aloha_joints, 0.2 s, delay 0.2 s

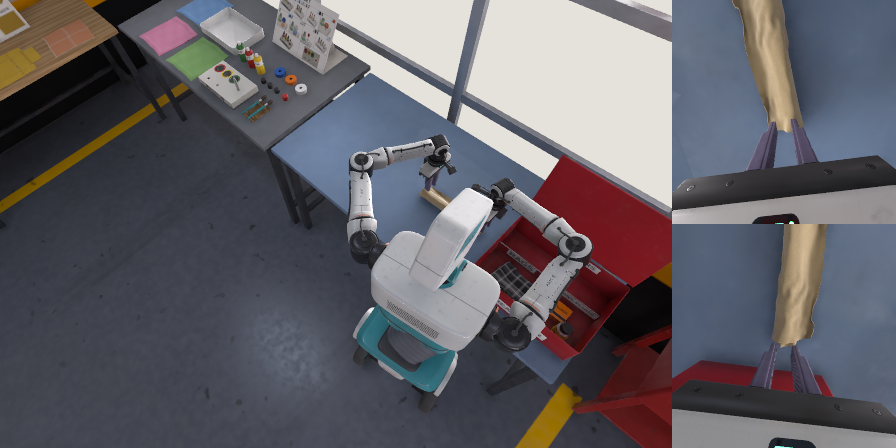R joints 100 11 -107 80 -77 78 -12, 489 -20 71, 0 -1 -100, 98 -19 0, 26. L joints 91 40 -94 80 91 -87 -61, 544 248 72, 0 0 -100, -98 20 0, 26. Torso joints 338. Base. Camera -394 -85 1489, 35 34 -87, 59 -81 -8
[1.589, 0.699, -1.637, 1.399, 1.589, -1.517, -1.073, 0.20, 1.753, 0.187, -1.868, 1.401, -1.347, 1.353, -0.213, 0.20, 0.338, 0.000, 0.000, 0.000]

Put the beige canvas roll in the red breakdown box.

[1.583, 0.802, -1.628, 1.467, 1.587, -1.521, -1.048, 0.20, 1.737, 0.103, -1.852, 1.323, -1.345, 1.364, -0.262, 0.20, 0.338, 0.000, 0.000, -0.068]
